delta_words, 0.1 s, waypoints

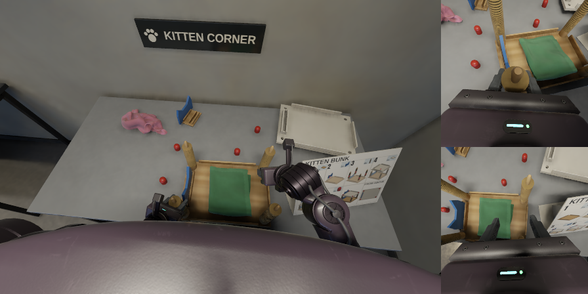R 171 562 249, -4 87 50, 100 0 7, 66. L -158 683 183, 26 70 66, 93 0 -36, 43. Base. Camera 880, 0 85 52, 100 0 0

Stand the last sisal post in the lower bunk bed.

R right 0 L down 5 tipaway 0 close 10 B500499500
